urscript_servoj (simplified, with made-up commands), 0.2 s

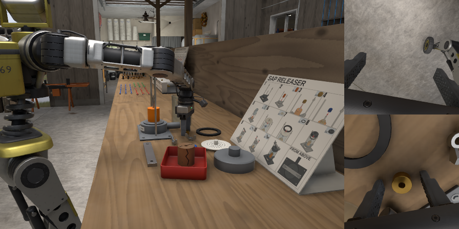R joints 83 35 -105 64 -87 70 -87, 549 -261 13, 0 0 -100, -90 -44 0, 58. L joints 63 132 -61 111 109 -91 -16, 160 553 252, 0 0 -100, 0 -100 0, 110. Torso joints 451. Base. Camera -244 -986 342, 68 70 -23, 71 -70 -1
right: servoj([1.4471, 0.6112, -1.8337, 1.1190, -1.5142, 1.2257, -1.5190])
right: rq_move(120)
left: servoj([1.1044, 2.3009, -1.0628, 1.9382, 1.9075, -1.5950, -0.2797])
left: rq_move(0)
set_torso([0.451])
set_base([0.000, 0.000, 0.0000])

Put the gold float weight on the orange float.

right: servoj([1.4498, 0.6132, -1.8380, 1.1294, -1.5233, 1.2212, -1.4989])
right: rq_move(212)
set_base([0.000, 0.000, -0.0003])
